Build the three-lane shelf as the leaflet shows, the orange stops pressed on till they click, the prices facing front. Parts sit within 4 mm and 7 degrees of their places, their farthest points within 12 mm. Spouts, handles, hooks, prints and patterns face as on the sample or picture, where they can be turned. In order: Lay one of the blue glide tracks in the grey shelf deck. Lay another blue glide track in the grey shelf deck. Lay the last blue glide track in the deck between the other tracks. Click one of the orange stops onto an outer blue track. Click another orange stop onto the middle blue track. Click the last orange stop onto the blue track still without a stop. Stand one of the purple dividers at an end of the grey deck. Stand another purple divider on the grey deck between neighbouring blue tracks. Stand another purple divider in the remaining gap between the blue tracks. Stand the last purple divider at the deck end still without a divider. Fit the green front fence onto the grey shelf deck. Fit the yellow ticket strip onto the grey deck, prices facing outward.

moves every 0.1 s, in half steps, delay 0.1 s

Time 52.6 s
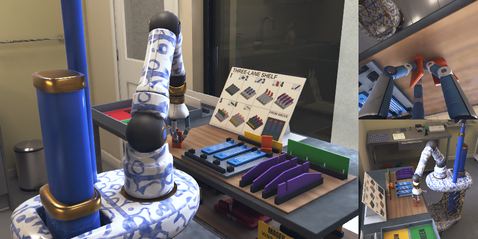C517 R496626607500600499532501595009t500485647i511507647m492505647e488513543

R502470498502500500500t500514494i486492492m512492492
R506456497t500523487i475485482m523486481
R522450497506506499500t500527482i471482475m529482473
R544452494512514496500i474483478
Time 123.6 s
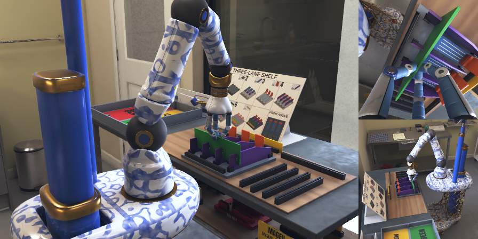C517 R531610564496600503580502561000t500489646i506504645m496504646e507502501

R500524500
R500518498
R502512500
R500510500m527483474
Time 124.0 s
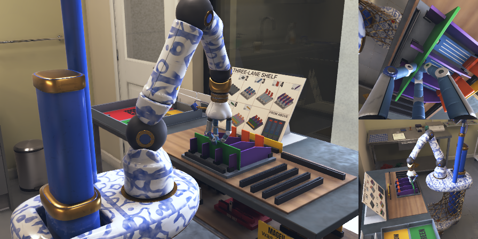C517 R531614564496600503580501561000t500489645i506504645m496504645e510503502

Rt500524485
hold
R500508498
Rt500519489i477486482m522487482
R500504498t500507497i491495495m508495495e508504497
R500500498t500499500i501500500m499500500
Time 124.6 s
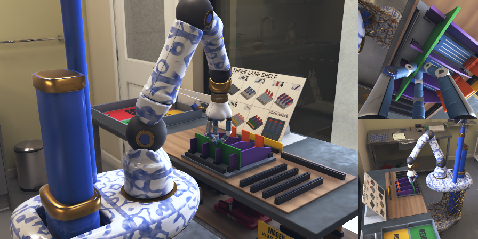C517 R531614564496600503580501561000t500489645i506504645m496504645e510503501

R500500500t500499500i501500500m499500500
R500498500t500499499i501500499m499500499
R500492500t500498499i501501499m498501499
R502484500500498500500t500495500i506503500m494503500
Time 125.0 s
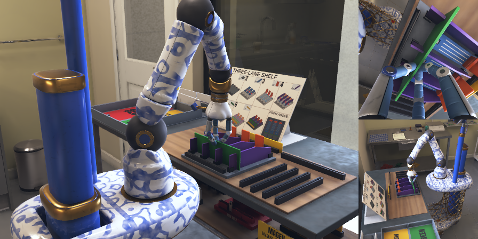C517 R531613564496600503580501561005t500486646i508505646m493505646e509503501

R505474503502492498500t500493501i507504501m492504501
R507466507503484495500t500495501i507503501m492503501
R512466514507472491500t500499501m495502501
R519472519510460486500
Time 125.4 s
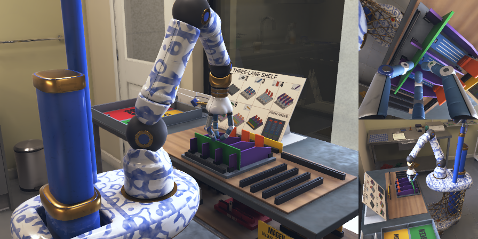C517 R532607566498600504574498568020t500480647i515509646m486509646e506501499

R524482525512450482500
R526490527511446478500
R526492527509444477500m499500500e507502491
R526492527508444475500e513504490
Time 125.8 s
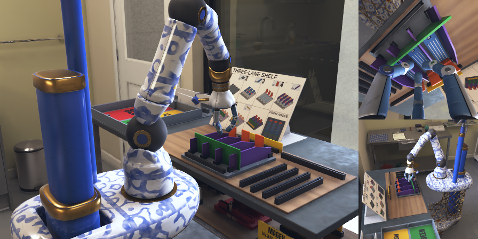C517 R538604571509599514542483589021t500481647i516509646m485509647e505501497

R529492530504442475500e517506493
R529494532501440476500
R531496534497436476500
R533496534493434479500
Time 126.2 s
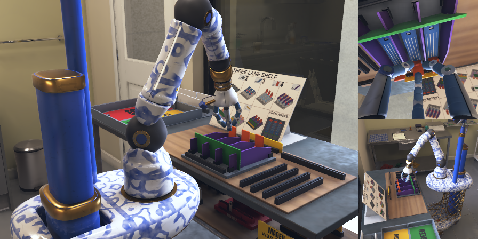C517 R543602578518596522500478598021t500481647i516509646m484509647e509502497

R535498535491432479500
R536500537489432479500
R534500538487430478500
R533504536487432478500e554538512
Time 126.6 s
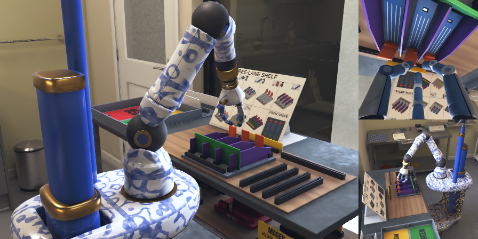C517 R552602587520595525443491581021t500481647i516509646m484509647e524511499

R535506535487432478500
R536506537487432480500
R534508538485432482500
R533510536482434484500
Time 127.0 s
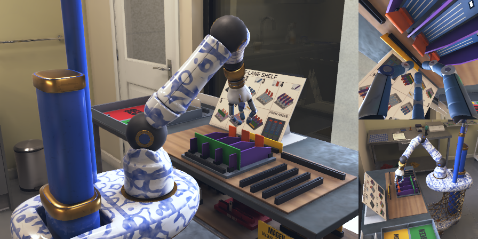C517 R560603595521594526409509541021t500481647i516509646m484509647e535520503

R531512532478440491500
R531512532477442497500
R529512532476444501500
R527510531476446503500
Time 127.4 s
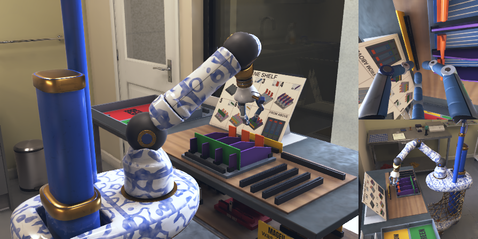C517 R567605602515597519401516495021t500481647i516509646m484509647e543533513

R526512529477448505500
R526514527479450507500
R522522525481456509500
R517528520485464508500
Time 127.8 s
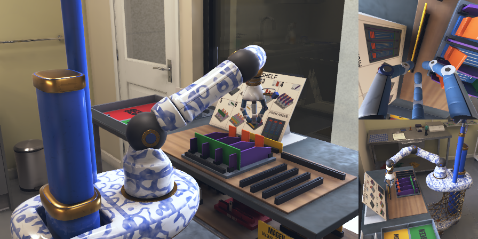C517 R572608607505600507409507459021t500481647i516509646m484509647e545542525

R512534512491476505500
R507538507496486503500e503534518
R503530504e507522503
R502520502
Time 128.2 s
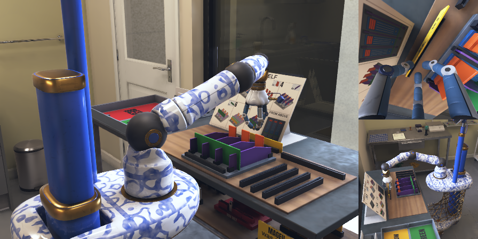C517 R574616610499600499419498441021t500481647i516509646m484509647e544553535

hold
R500504498
R500500498
hold
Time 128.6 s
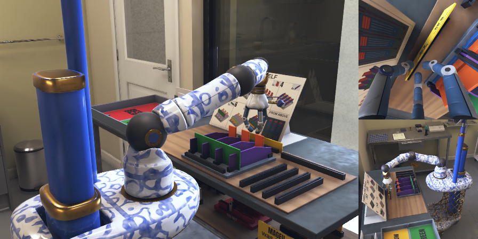C517 R574619610499600499419499441021t500481647i516509646m484509647e545554535

hold
R500500500
hold
R500506500
R500510500500500498500
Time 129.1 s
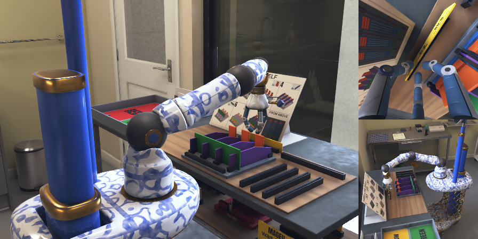C517 R574619610499600499419499441021t500481647i516509646m484509647e545554535

R502516500
R502520502
R500518502502498500500
R500512500
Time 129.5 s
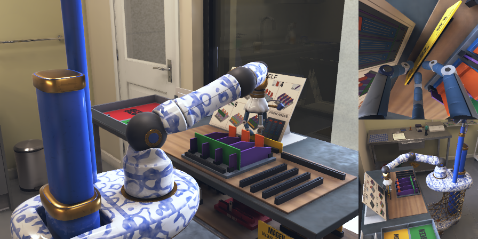C517 R575623610500600499419500441021t500481647i516509646m484509647e545555535

R500506498
hold
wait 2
R498502500t500506499i496498500m504498500
R498504500
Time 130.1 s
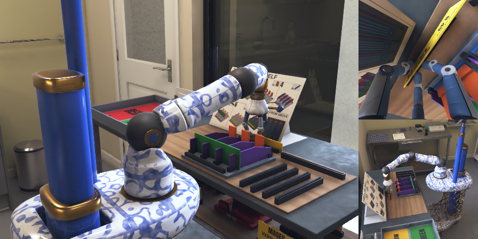C517 R575624610500600500420500441021t500481647i516509646m484509647e546555534

Rt500506500m504498500
Rt500504500i496498500m505497500
R500500500t500504500i496498500
Rt500505500i496498500m505497500
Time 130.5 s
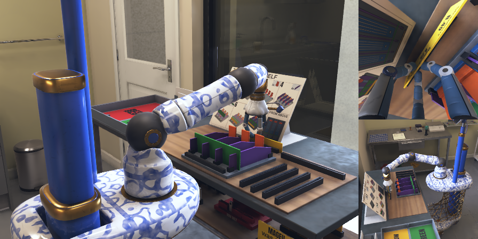C517 R575624610500600500420500441010t500488647i512507646m488507647e546555534

Rt500499500i496497500m501500500
Rt500499500i495497500
R500494500t500499499i495496499
R500486500t500503499i498498499m503498499
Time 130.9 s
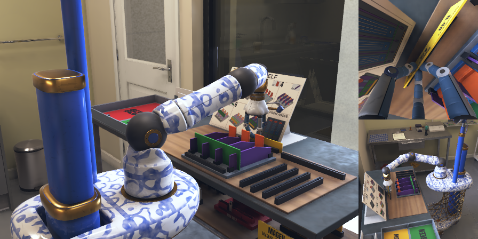C517 R575624610500600500420500441007t500487647i508506647m490506647e546555534

R500470500t500513494i487492491m514491491
R500452500t500522488i477486481m525485481
R498434498500502500500t500526483i470482472m529482474
R495426495502506498500i472482473
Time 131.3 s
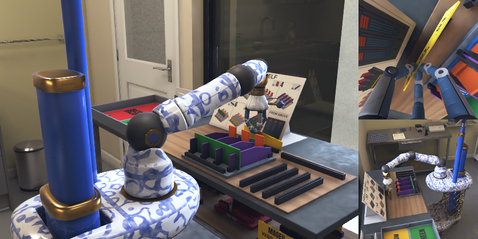C517 R574616610500600500419500441000t500490646i505504646m494505645e544551535

R490430487505516495500i472482474m528482475e498460472
R485436480509528495500
R480444473515538492500
R473452466519546491500
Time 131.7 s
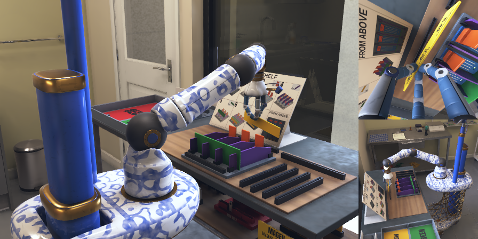C517 R572601607505600505411507455000t500491646i505504646m495504645e543539524

R468458462523552493500
R468460462525554494500
R466462460524556499500
R466464458524556501500e456438432
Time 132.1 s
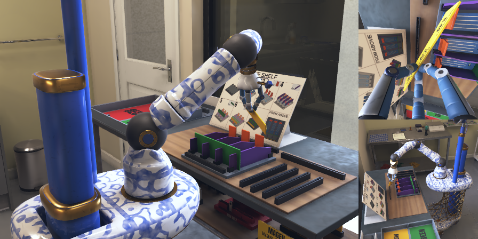C517 R566592599516597519402518494000t500491646i505504646m495504645e537523507

R463464457523560507500e451442438
R463466453520564513500e442444448
R461470453517566518500e437450458
R459474451515568520500e432456465
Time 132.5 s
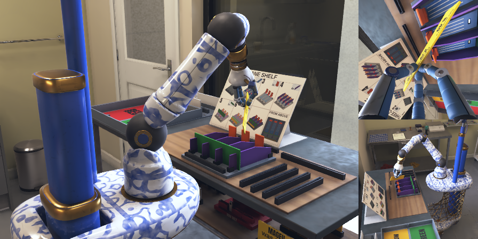C517 R559586591522594526407512536000t500491646i505504646m495504645e527513497

R459480451513570522500e429458470
R459486451511570523500e430462476
R461494451511570523500
R461502451509570523500
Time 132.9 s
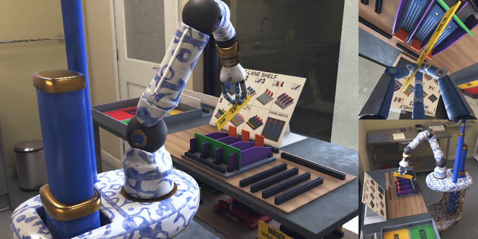C517 R548581579521595524444491582000t500491646i505504646m495504645e507501489

R459510453509568523500
R459516453507568523500
R463520455503566522500
R466524458499562522500
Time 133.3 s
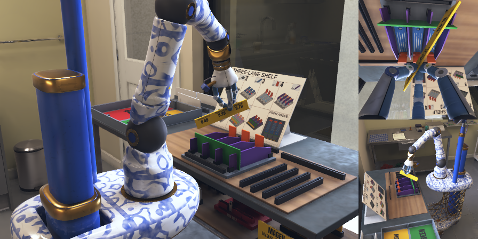C517 R539585568518596520495480598000t500491646i505504646m495504645e494498486

R468526462493556523500
R471528464489556524500
R469532464489556522500
R468536462488556518500
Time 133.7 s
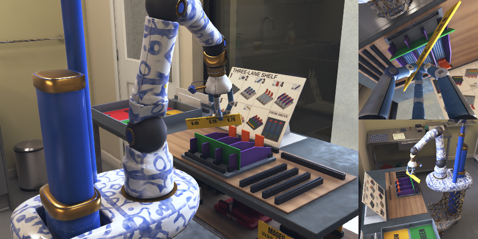C517 R532591560508599509541488591000t500491646i505504646m495504645e490497489

R470542462490556514500
R471548466492554511500
R478556473493540507500
R486560484497524505500
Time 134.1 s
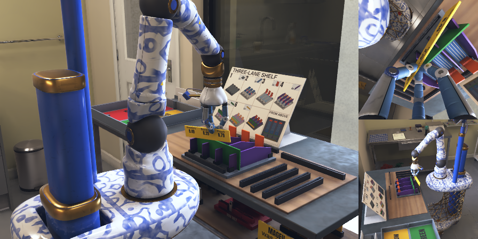C517 R525602551500600501574499567000t500491646i505504646m495504645e485496496

R493556493498512502500e444506589
R500550498e459512581
R502538498e478510556
R502522500e490506532
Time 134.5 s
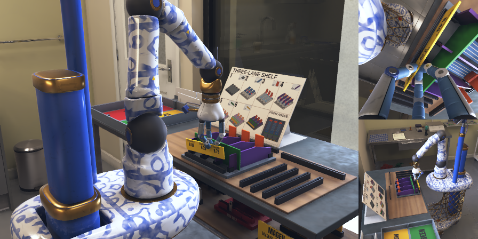C517 R524614550499600499580502560000t500491646i505504646m495504645e475498513

R500510500502500498500e496502513
Re499500504
R500500500500500500500
hold
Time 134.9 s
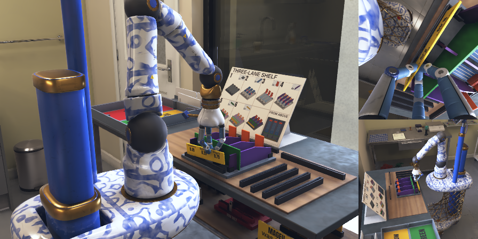C517 R524616550500600499580501560000t500491646i505504646m495504645e475498515

hold
hold
R500502500505500505500
R500502500507502509500
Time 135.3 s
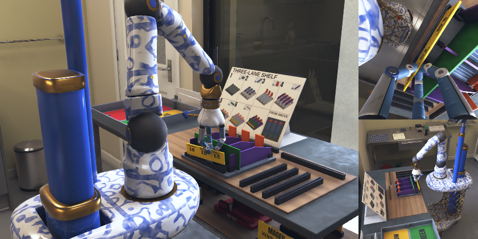C517 R524616550500600499580501560000t500491646i505504646m495504645e475498516

R500506500510502511500
R500508500509502509500
R502510498505502505500
R500512498
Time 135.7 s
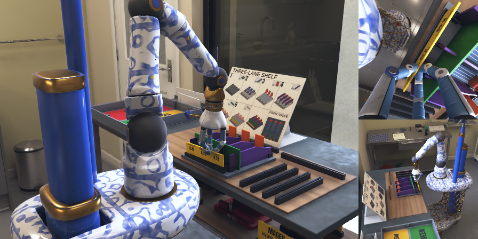C517 R524617550492600506581503559000t500491646i505504646m495504645e478499517

R500514500
R502514500
R502516498
R500516500
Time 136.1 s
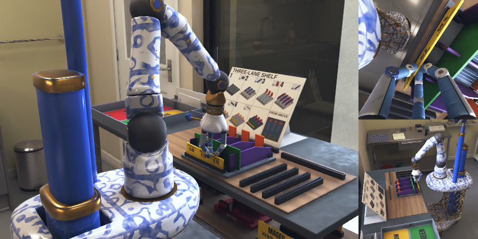C517 R524620550492599506581503559000t500491646i505504646m495505645e478499520

R500516500
R500516500
hold
hold
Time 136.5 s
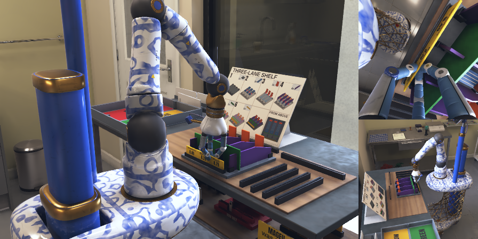C517 R524622550492599506581503559000t500491645i505504645m495505645e478500523

R500506498t500519489i478486482m522486483
R500502498t500507497i492495495m508495495
R500502498t500499500i501500500m499500500
R500500498t500499500i501500500m499500500
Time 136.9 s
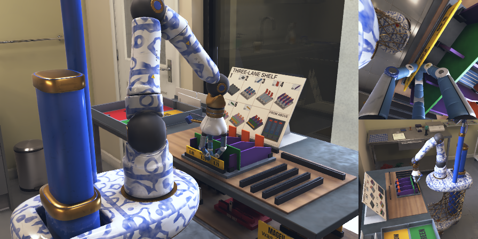C517 R524622550492599506581503559001t500490646i506505646m494505645e478500522

R500494500t500499499i501500499m499500499
R500484500t500499499i501501499m498501499
R500464500t500495499i506503500m495502500
R500444500t500492500i508504500m492503501e505480424
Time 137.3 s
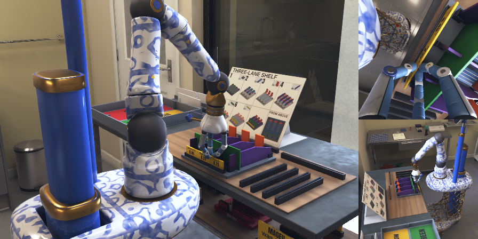C517 R524619550492599506581503559006t500487646i508506646m492506645e478500520

R498428500t500494501i507503501e526480387
R498420498t500498501m495502501e553488361
R498418498499500496500i502500501e559500362
R500416498499500492500
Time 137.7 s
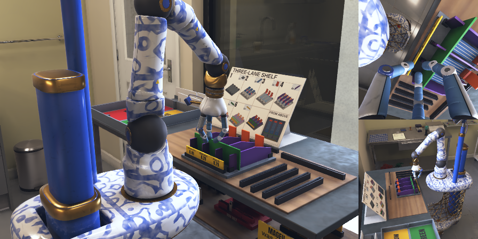C517 R523601550493600506580502559020t500481646i515509646m485509646e487496489

R500422500498500486500i501500500
R498432500498500486500
R498450500499500490500
R498468500499500492500
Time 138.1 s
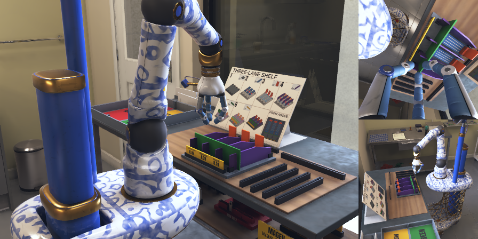C517 R524586549503600506580494559021t500481647i516509646m484510646e490499476

hold
R500496500
R500500500
hold
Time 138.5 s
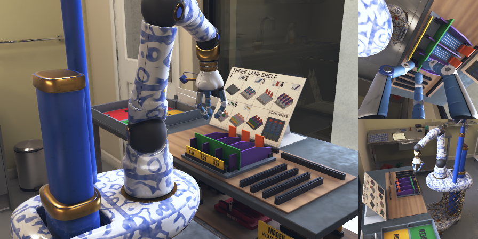C517 R524584550505600506580493559021t500481647i516509646m484510646e490499475

hold
hold
hold
hold
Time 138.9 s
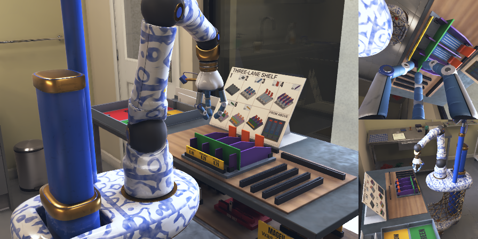C517 R524584550505600506580493559021t500481647i516509646m484510646e490499475

hold
hold
hold
hold
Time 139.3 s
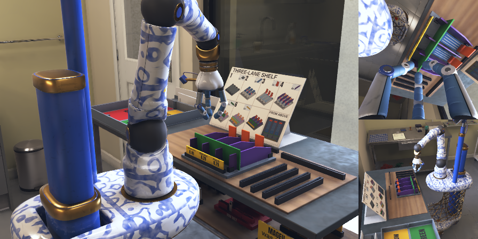C517 R524584550505600506580493559021t500481647i516509646m484510646e490499475

done
